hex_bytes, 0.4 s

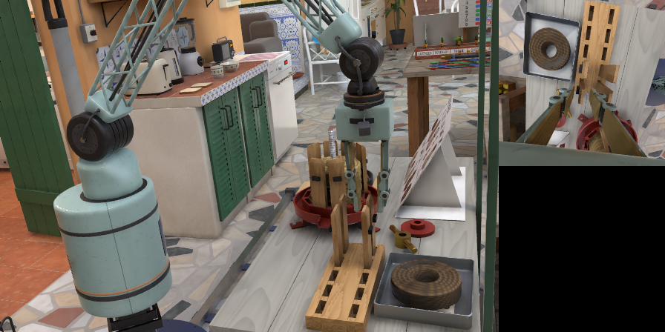R 223 519 1136, 0 100 1, -93 0 36, 42. Base. Camera 690, -4 33 94, 99 13 0

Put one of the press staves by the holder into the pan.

7FF8018877F77FD800FD8800800800
